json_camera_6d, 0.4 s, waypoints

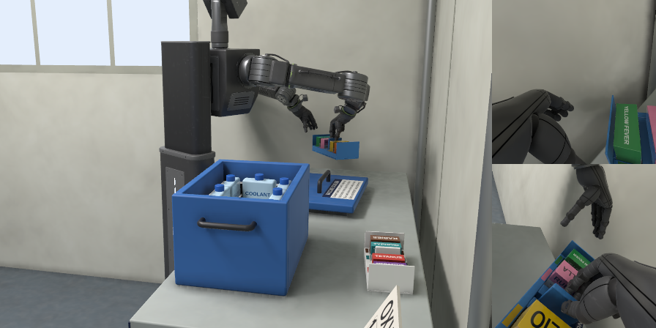R 371 -105 2279, -9 98 19, -37 -21 91, 3, tips 12 31 104, 19 47 105, 4 46 105, -9 35 48, -18 35 43. L 283 -155 2389, 31 95 4, -51 20 -84, 81, tips 13 11 103, 18 -90 104, 3 -90 105, -10 -90 102, -24 -88 86. Base. Camera 580, 0 -97 -23
{"right": {"position": [0.371, -0.105, 2.279], "rotation": [-0.926, -0.014, -0.377, -0.365, -0.212, 0.906], "gripper": 0.003, "thumb": [0.012, 0.031, 0.104], "index": [0.019, 0.047, 0.105], "middle": [0.004, 0.046, 0.105], "ring": [-0.009, 0.035, 0.048], "little": [-0.018, 0.035, 0.043]}, "left": {"position": [0.283, -0.155, 2.389], "rotation": [0.801, -0.240, -0.548, -0.511, 0.203, -0.835], "gripper": 0.081, "thumb": [0.013, 0.011, 0.103], "index": [0.018, -0.090, 0.104], "middle": [0.003, -0.090, 0.105], "ring": [-0.010, -0.090, 0.102], "little": [-0.024, -0.088, 0.086]}, "base": [0.000, 0.000, 0.000]}

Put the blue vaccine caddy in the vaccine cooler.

{"right": {"position": [0.389, -0.169, 2.251], "rotation": [-0.990, -0.119, 0.077, 0.103, -0.226, 0.969], "gripper": 0.000, "thumb": [0.015, 0.052, 0.096], "index": [0.017, 0.036, 0.101], "middle": [0.004, 0.037, 0.100], "ring": [-0.009, 0.035, 0.047], "little": [-0.018, 0.035, 0.043]}, "left": {"position": [0.282, -0.155, 2.389], "rotation": [0.801, -0.240, -0.548, -0.511, 0.203, -0.835], "gripper": 0.081, "thumb": [0.013, 0.010, 0.103], "index": [0.018, -0.090, 0.104], "middle": [0.003, -0.090, 0.105], "ring": [-0.010, -0.090, 0.102], "little": [-0.024, -0.088, 0.086]}, "base": [0.000, 0.000, 0.000]}
